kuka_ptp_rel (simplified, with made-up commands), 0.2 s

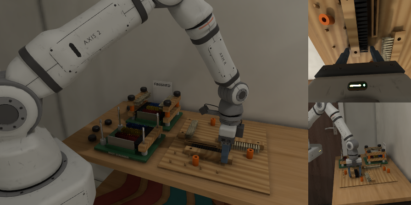R joints 22 52 95 0 33 -132, 592 -217 34, 1 0 -100, 94 33 1, 65. Torso joints 535. Camera -41 -498 491, 66 65 -38, 69 -72 -2

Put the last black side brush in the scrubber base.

PTP_REL {A1 -0.01, A2 0.12, A3 -0.13, A4 -0.01, A5 0.05, A6 -0.41}
GRIP(25.1)
